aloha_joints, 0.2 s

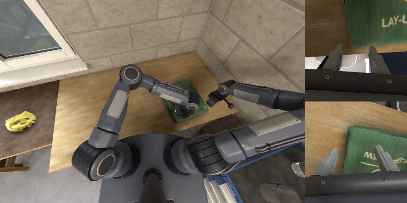R joints 70 41 48 110 -71 48 -15, 381 -418 882, 6 -2 -100, -57 82 -5, 68. L joints -24 86 53 87 -78 76 109, 306 -197 881, 4 6 -100, 8 -100 -6, 48. Torso joints 582. Base. Head -2 61. Camera 38 -6 1578, 48 -2 -87, -4 -100 0
[-0.420, 1.510, 0.917, 1.511, -1.370, 1.331, 1.902, 0.44, 1.228, 0.714, 0.844, 1.928, -1.235, 0.841, -0.258, 0.62, 0.582, 0.000, 0.000, 0.000, -0.042, 1.064]

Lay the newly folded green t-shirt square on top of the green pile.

[-0.451, 1.529, 0.928, 1.484, -1.391, 1.372, 1.782, 0.44, 1.268, 0.700, 0.863, 1.970, -1.268, 0.794, -0.375, 0.61, 0.582, 0.000, 0.000, 0.000, -0.044, 1.063]
